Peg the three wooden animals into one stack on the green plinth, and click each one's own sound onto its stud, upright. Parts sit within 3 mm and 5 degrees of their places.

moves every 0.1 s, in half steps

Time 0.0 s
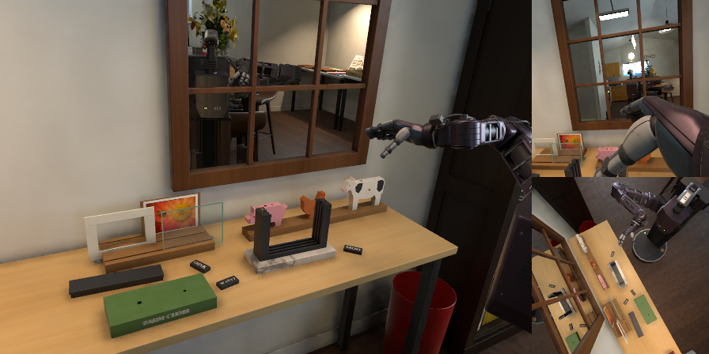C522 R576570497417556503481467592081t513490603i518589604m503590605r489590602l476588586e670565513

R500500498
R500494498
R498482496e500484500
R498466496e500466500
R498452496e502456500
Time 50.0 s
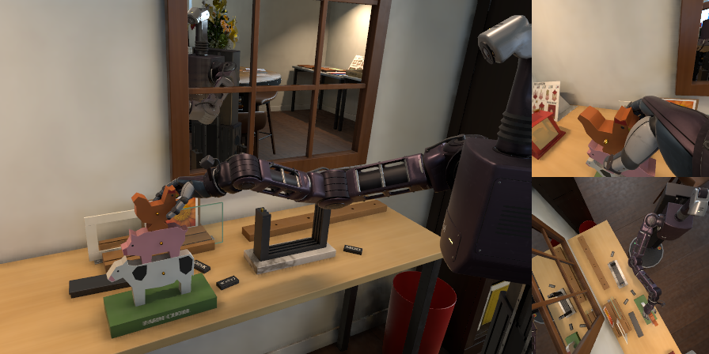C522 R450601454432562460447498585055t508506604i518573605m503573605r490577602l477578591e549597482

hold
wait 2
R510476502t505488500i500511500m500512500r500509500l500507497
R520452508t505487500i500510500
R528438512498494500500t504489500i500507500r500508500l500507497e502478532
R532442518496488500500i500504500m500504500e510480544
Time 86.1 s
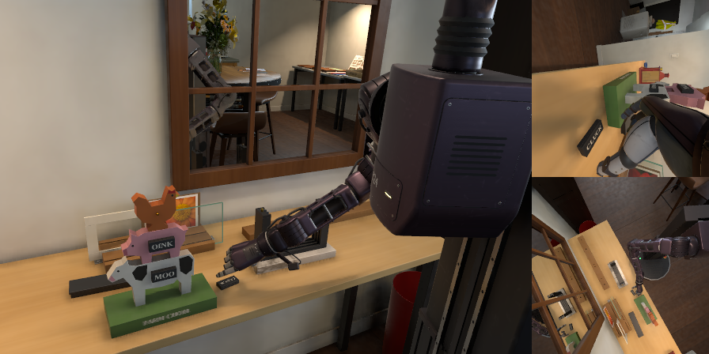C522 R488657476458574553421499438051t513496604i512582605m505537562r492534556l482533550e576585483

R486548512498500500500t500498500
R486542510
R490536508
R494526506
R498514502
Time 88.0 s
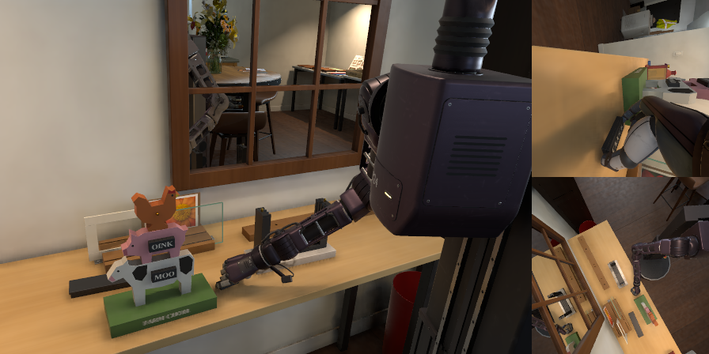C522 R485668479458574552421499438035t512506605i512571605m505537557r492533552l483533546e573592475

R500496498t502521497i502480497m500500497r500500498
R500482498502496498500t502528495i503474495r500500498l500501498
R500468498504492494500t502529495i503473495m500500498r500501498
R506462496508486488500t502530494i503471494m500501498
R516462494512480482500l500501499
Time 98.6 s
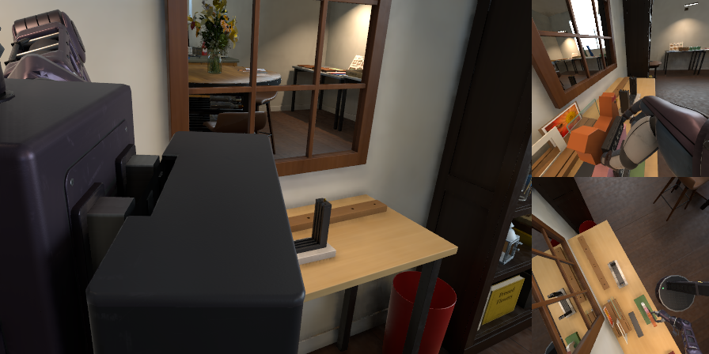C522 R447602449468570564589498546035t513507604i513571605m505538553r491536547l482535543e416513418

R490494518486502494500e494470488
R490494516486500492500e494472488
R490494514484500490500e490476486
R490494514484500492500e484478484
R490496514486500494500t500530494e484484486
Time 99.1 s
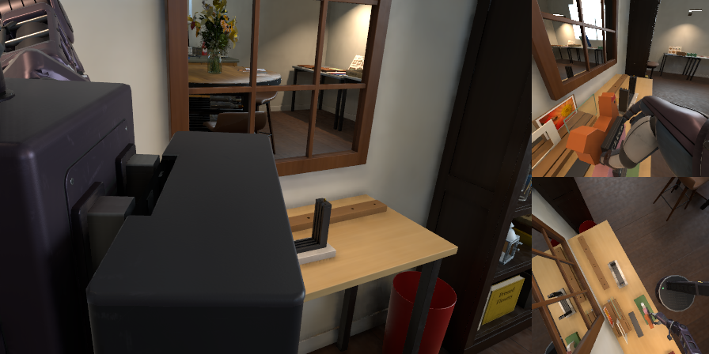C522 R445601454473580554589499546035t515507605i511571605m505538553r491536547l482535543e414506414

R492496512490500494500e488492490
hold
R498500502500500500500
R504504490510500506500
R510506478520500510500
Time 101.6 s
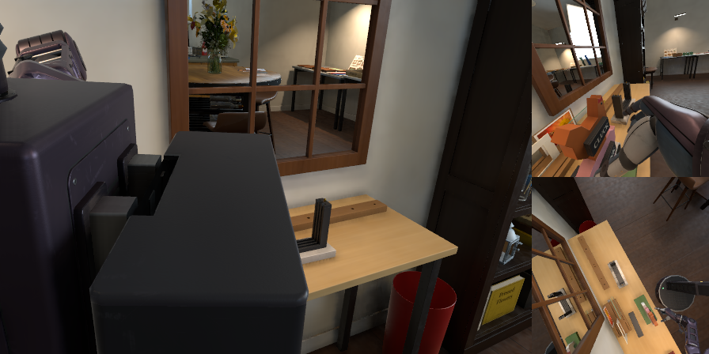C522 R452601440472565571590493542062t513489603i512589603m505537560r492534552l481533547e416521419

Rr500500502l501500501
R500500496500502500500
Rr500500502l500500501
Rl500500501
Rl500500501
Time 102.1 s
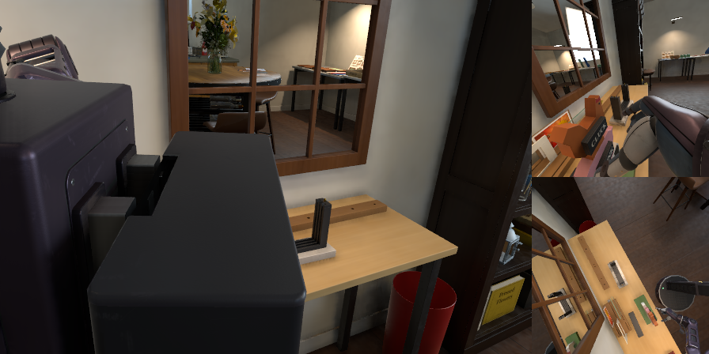C522 R452601439474564572591491541060t513490603i513589604m505536562r492534554l482533548e413523418

Rr500500501l500500501
Rl500500501
hold
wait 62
B500502500
B496510500
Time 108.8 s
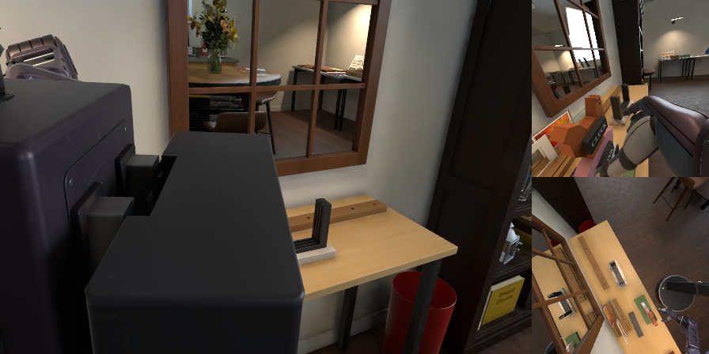C522 R452601439474564572591491541060t513490603i513589604m505536562r492534555l482533550e413523418

B490524500
R504496492 B484536500
B481543500
B482541499
B486533499
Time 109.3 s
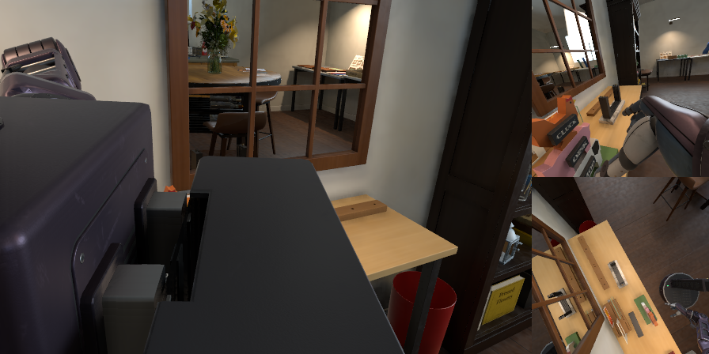C522 R462600420474564572591491540060t513490603i513589604m505536562r492534555l482533550e422523400

B492519500
hold
hold
hold
hold
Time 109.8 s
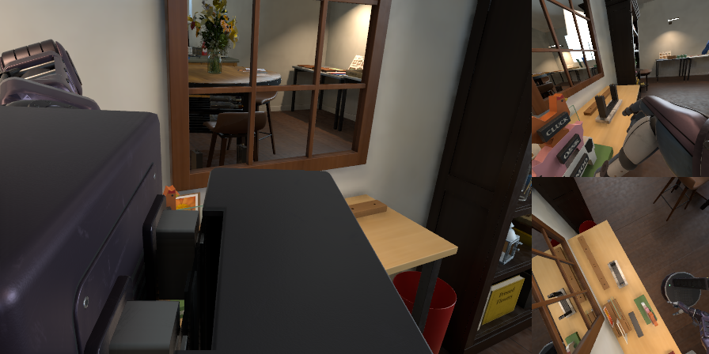C522 R463602418474565572591491541060t513490603i513589604m505536562r492534555l482533550e424523395

hold
hold
hold
hold
hold
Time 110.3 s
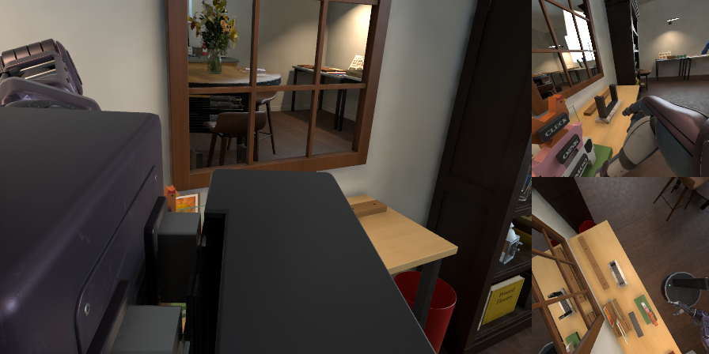C522 R463601417474564572591491541060t513490603i513589604m505536562r492534555l482533550e424523395

hold
hold
hold
hold
hold
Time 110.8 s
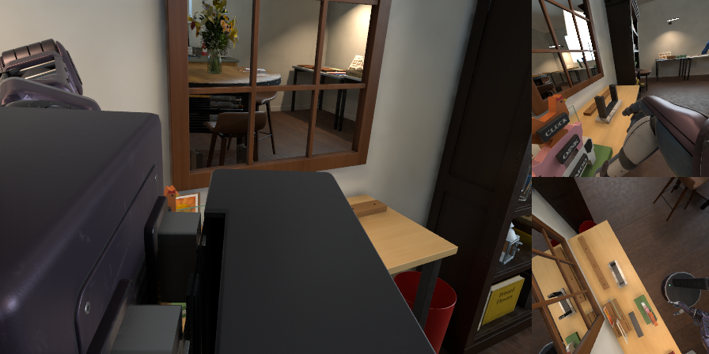C522 R463601416474564572591491541060t513490603i513589604m505536562r492534555l482533550e424523395

hold
hold
hold
hold
hold
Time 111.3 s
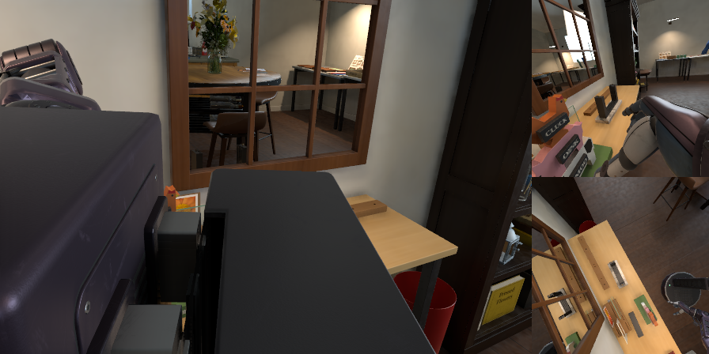C522 R463601416474564572591491541060t513490603i513589604m505536562r492534555l482533550e424523395

hold
hold
hold
hold
hold
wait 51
done
